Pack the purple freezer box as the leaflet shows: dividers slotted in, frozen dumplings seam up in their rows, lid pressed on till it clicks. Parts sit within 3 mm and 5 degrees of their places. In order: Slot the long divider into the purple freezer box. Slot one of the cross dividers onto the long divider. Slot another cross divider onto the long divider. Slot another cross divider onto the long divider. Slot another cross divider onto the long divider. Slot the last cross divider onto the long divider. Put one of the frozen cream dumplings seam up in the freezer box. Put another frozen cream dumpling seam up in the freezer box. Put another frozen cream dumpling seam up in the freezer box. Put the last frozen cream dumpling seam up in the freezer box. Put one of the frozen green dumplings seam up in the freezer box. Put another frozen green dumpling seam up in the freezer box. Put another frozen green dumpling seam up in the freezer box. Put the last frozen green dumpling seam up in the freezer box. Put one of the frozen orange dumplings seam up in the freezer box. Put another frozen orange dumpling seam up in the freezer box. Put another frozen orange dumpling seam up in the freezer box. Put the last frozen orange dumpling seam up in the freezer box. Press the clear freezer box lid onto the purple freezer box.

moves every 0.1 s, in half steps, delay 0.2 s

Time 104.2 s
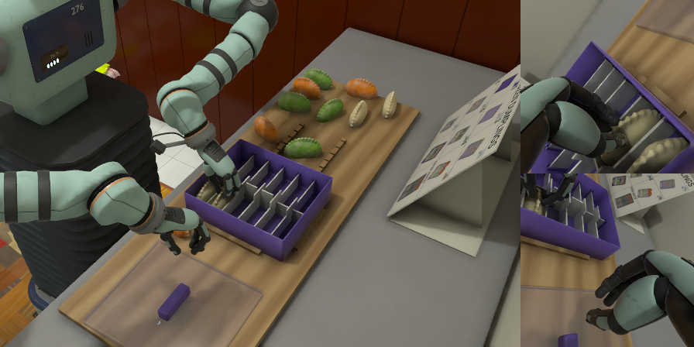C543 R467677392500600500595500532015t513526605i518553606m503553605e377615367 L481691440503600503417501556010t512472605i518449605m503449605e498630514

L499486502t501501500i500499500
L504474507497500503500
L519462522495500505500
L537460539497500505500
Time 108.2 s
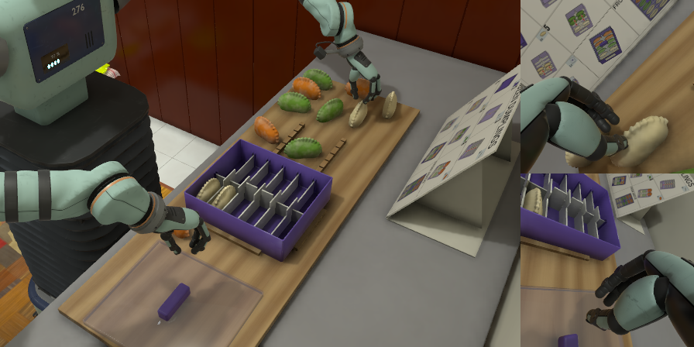C543 R467677392500600500595500532015t513526605i518553606m503553605e377615367 L564689519500600500416500554013t513473605i518448605m503448605e495616578

Lt500495500i500506500m500505500
L498504501t500495500i500506500m500505500
Lt500499500i500506500m500506500
Lt500496498i500503498m500501499
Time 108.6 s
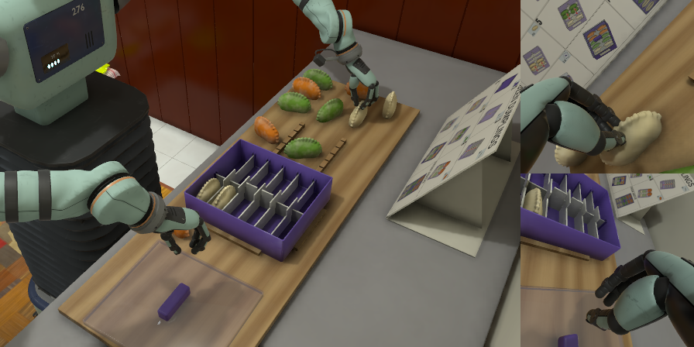C543 R467677392500600500595500532015t513526605i518553606m503553605e377615367 L564691519500600500416500554003t513469605i518454606m503453606e495617577

L498500501t500494498i500503498
L498490501e500488500
L498472499e497478503
L495444497m501502499
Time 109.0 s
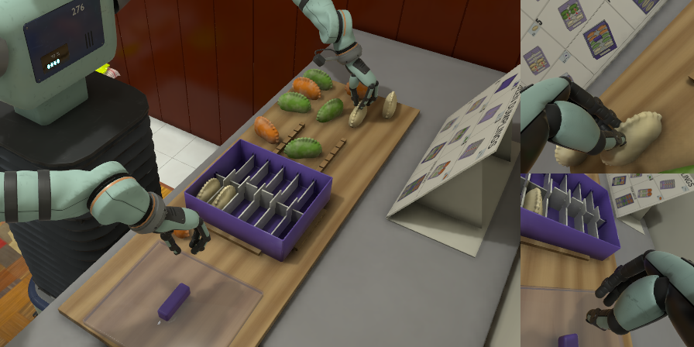C543 R467677392500600500595500532015t513526605i518553606m503553605e377615367 L564691519500600500416500553002t513468605i518454606m503453605e495616577

L487422493
L470416480
L447426465501500502500
L428452452503500505500
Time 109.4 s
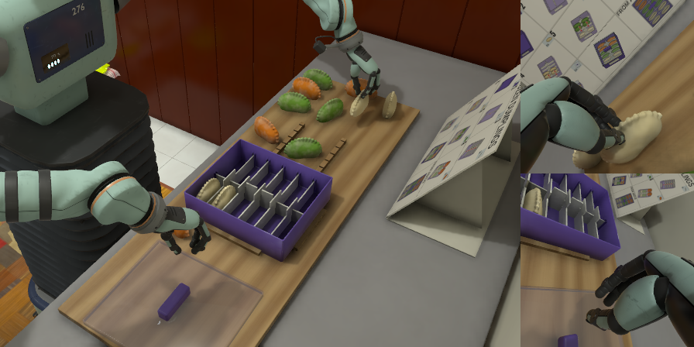C543 R467677392500600500595500532015t513526605i518553606m503553605e377615367 L562678518500600500415500553002t513468605i518454606m504453605e493609580

L416478441503502505500
L411492437503502505500
L409500437503500505500
L407502436503500505500
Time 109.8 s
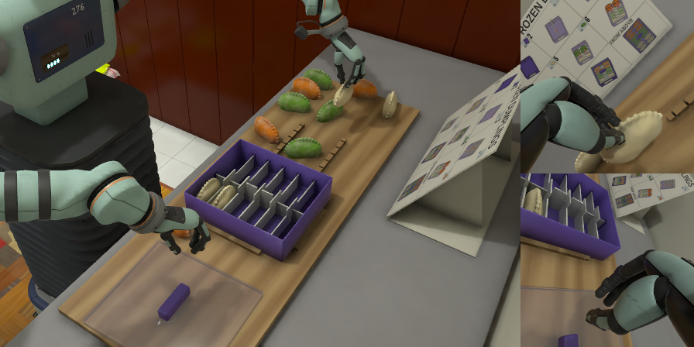C543 R467677392500600500595500532015t513526605i518553606m503553605e377615367 L546669507498600502416497554002t513468605i518454606m504453605e492605580

L407500436503500505500t501496499e519496466
L409500437502500507500e522494454
L409500437
L409502437503502505500
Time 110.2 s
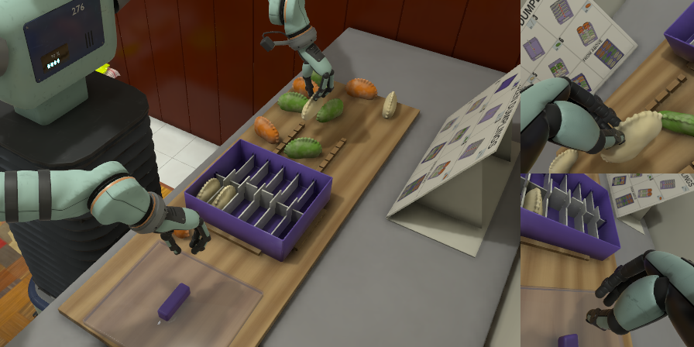C543 R467677392500600500595500532015t513526605i518553606m503553605e377615367 L526668493495600504416494553002t513468605i518454606m504453605e496604573

L409502437503502505500
L409504437503500505500
L411508439503500505500
L417516445501502504500
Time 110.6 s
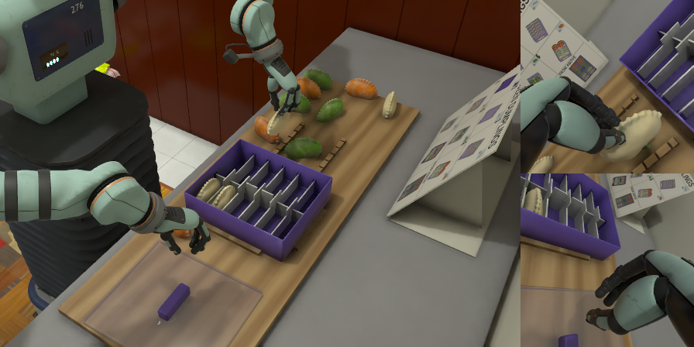C543 R467677392500600500595500532015t513526605i518553606m503553605e377615367 L504669477491599506416489554002t513468605i518454606m504453605e502606559

L430522452501502504500
L449520466
L468514481
L486508492499500502500
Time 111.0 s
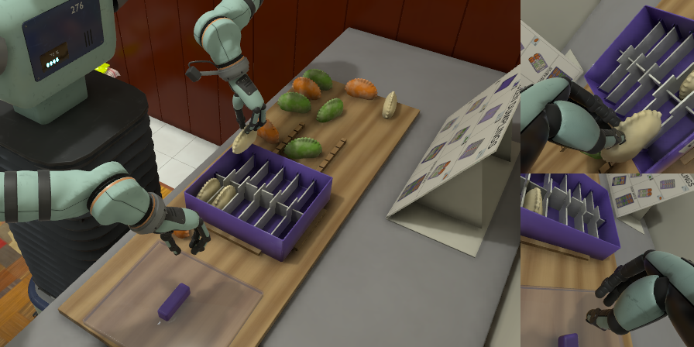C543 R467677392500600500595500532015t513526605i518553606m503553605e377615367 L490672467489599508417486554002t513468605i518454606m504453605e504609542

hold
hold
hold
hold
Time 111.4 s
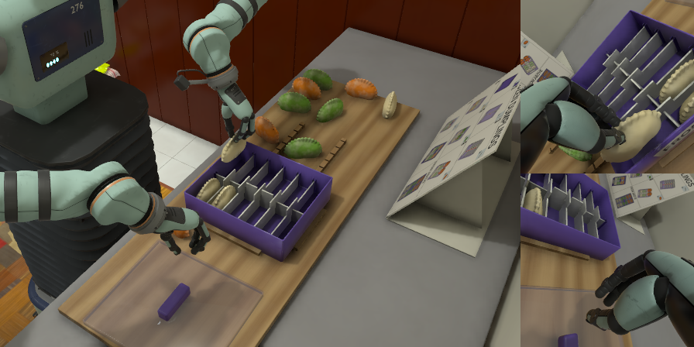C543 R467677392500600500595500532015t513526605i518553606m503553605e377615367 L487674465488599508417486554002t513468605i518454606m504453605e504609540

hold
L499500504
hold
hold
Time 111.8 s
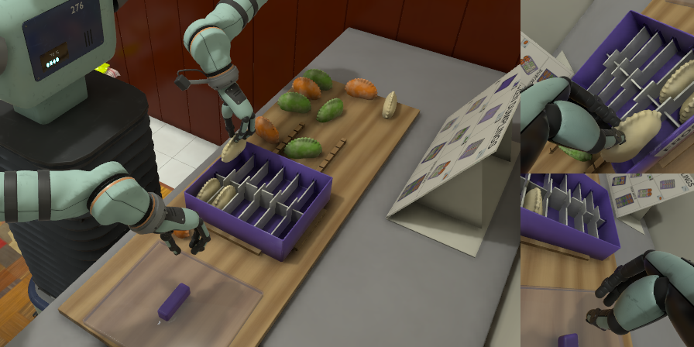C543 R467677392500600500595500532015t513526605i518553606m503553605e377615367 L487674465488599508417486554002t513468605i518454606m504453605e504609541

hold
L498508499507498498500t502495498
L496514499512496495500
L496522499
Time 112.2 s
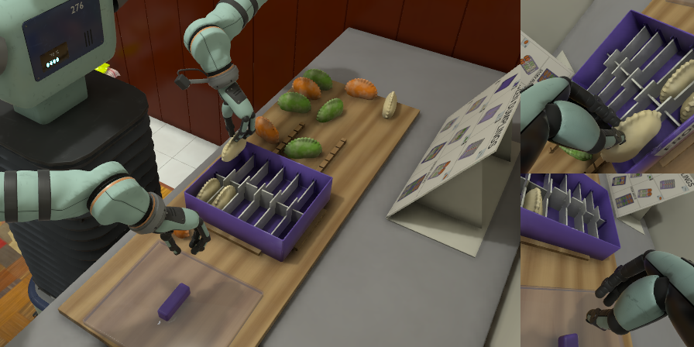C543 R467677392500600500595500532015t513526605i518553606m503553605e377615367 L487674465488599510417485553002t513468605i518454606m504453605e504609539

L498534501
L499542502501500498500
L499544502
L499540502
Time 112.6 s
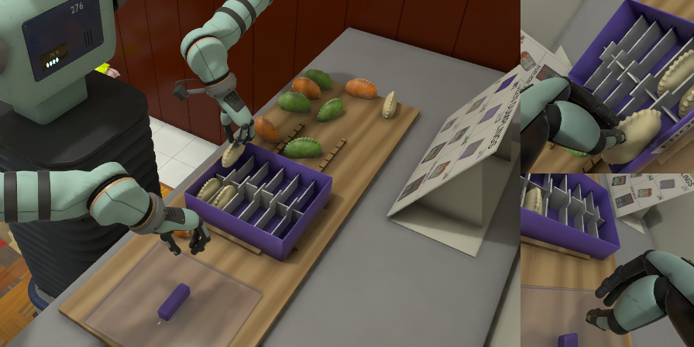C543 R467677392500600500595500532015t513526605i518553606m503553605e377615367 L487681465490599513416485552001t514468604i518454606m504453605e504613536

L498534501
L498528501
L499522502t500497499
L499514502t500499500i500501500m500501500
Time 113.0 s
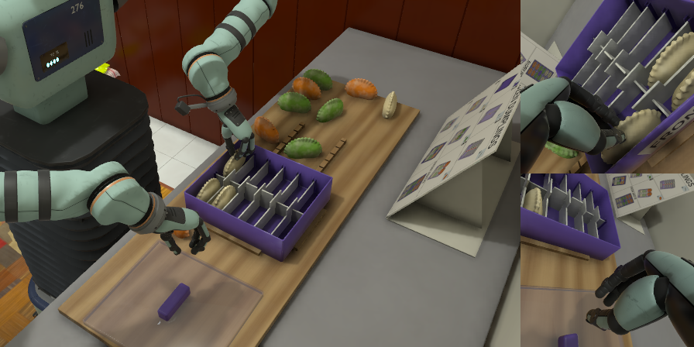C543 R467677392500600500595500532015t513526605i518553606m503553605e377615367 L487688465491599513416485552001t514468604i518454606m504453605e504619535

L498510501t500501500i500499500m500499500
Lt500501500i500498500m500498500
Lt500502500i500498500m500497500
Lt500502500i500497500m500497500
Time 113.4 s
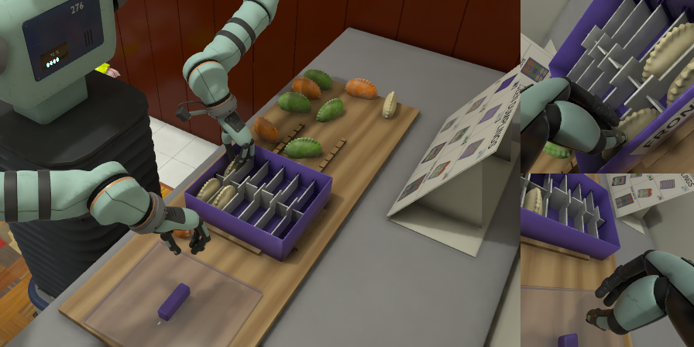C543 R467677392500600500595500532015t513526605i518553606m503553605e377615367 L487690465491599513416485552003t514469605i518453606m504453605e504620535

Lt500504500i500496500m500496500
hold
hold
hold
